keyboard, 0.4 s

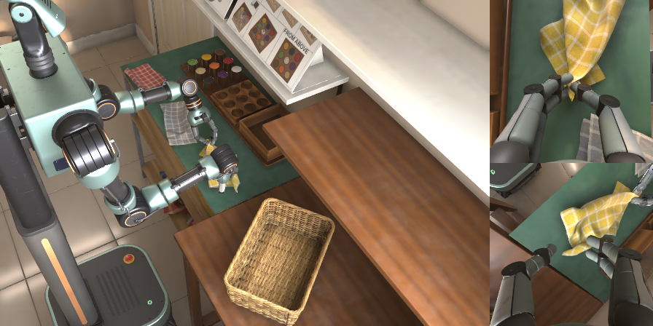R -37 1398 1132, -3 91 41, 10 -40 91, 45, tips 0 -32 146, 12 30 147, -12 30 147. L -97 1455 1358, 35 86 -38, -86 13 -49, 0, tips 0 6 146, 12 -5 147, -12 -5 147. Base. Camera 1484, 2 76 65, 100 -3 0

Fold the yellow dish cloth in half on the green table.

R> d9 r1 w5 k2 e13 j7 x1
